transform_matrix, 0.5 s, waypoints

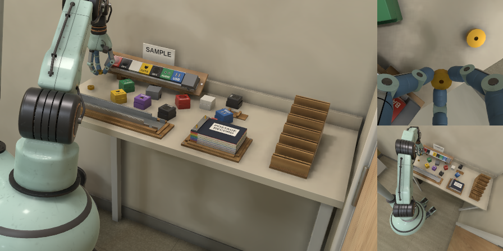R 426 476 56, 1 0 -100, -64 77 -1, 20, tips 0 -17 146, 17 10 146, -15 8 146. Base. Camera -449 -803 698, 64 59 -49, 70 -71 7
matrix: -0.765 -0.644 0.009 0.426 -0.644 0.765 0.000 0.476 -0.007 -0.006 -1.000 0.056; gripper: 0.020; thumb: 0.000 -0.017 0.146; index: 0.017 0.010 0.146; middle: -0.015 0.008 0.146
base: 0.000 0.000 0.000

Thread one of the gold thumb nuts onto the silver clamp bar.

matrix: -0.753 -0.657 0.003 0.433 -0.657 0.753 -0.002 0.398 -0.001 -0.003 -1.000 0.104; gripper: 0.005; thumb: 0.000 -0.007 0.142; index: 0.004 0.002 0.139; middle: -0.003 0.003 0.141
